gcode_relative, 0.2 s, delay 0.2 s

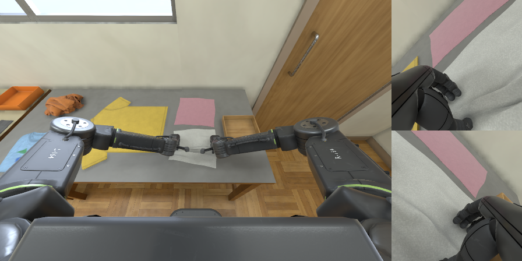R 479 -94 793, 3 0 -100, 100 0 3, 57, tips 12 4 105, 18 72 106, 3 74 105, -11 72 102, -23 73 92. L 487 104 792, 2 0 -100, -100 0 -2, 36, tips 13 -18 104, 17 -66 105, 4 -68 105, -11 -65 102, -23 -67 92. Base. Head 0 54. Camera 124 0 1446, 58 0 -81, 0 -100 0

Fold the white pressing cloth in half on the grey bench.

T1 G91 G1 X0.4 Y0.0 Z-0.2 A0.0 B0.0 C0.0 S53.3
T1 M100 (thumb) 0.3 2.6 0.0
T1 M100 (index) -0.2 -2.7 0.7
T1 M100 (ring) 0.0 -1.2 0.0
T1 M100 (little) 0.0 -2.2 0.1
T2 G91 G1 X0.0 Y0.0 Z0.0 A0.0 B0.0 C0.0 S39.9
T2 M100 (thumb) 0.0 4.7 0.2
T2 M100 (index) 0.0 -3.1 0.0
T2 M100 (middle) 0.0 -3.8 0.1
T2 M100 (ring) 0.0 -4.9 1.0
T2 M100 (little) 0.0 -3.9 0.0
